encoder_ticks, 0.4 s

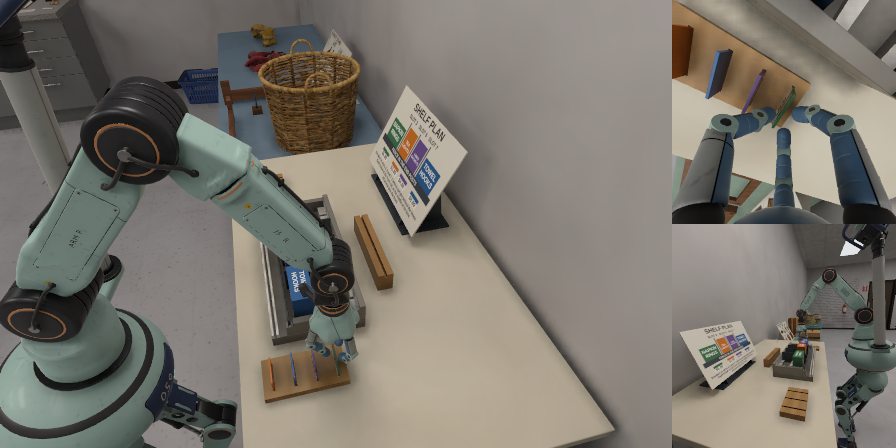R joints -1 27 112 0 34 -9, 438 6 72, 0 0 -100, 99 17 0, 23, tips 0 -19 147, 17 10 147, -17 9 147. Torso joints 278. Base. Camera 439 -450 821, 2 75 -66, 100 -5 -3
2040,2351,3326,2045,2430,1947,23,0,-19,147,17,10,147,-17,9,147,278,0,0,2048

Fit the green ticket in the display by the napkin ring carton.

2040,2366,3328,2045,2413,1941,22,0,-19,146,17,10,147,-17,9,147,278,0,0,2048
